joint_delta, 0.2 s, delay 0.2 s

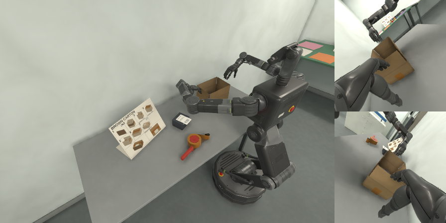R joints 69 39 -56 54 113 -88 -80, 550 -247 999, 0 21 -98, -1 98 21, 96, tips 15 -12 123, 21 105 124, 4 106 125, -13 107 122, -28 104 102. L joints 77 44 -81 66 129 -70 -78, 534 198 977, 0 -21 -98, -1 98 -21, 96, tips 15 12 123, 21 -106 124, 4 -106 125, -13 -106 121, -28 -105 102. Torso joints 347. Base. Camera -394 950 1876, 67 -32 -67, -50 -86 -8

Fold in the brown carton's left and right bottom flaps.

R473490497487495522473500t500500500i500501500m500500500r500500499l500500500 L502464480476503524499500t500500500i500501501m500500500r500500500l500500501 B500500500
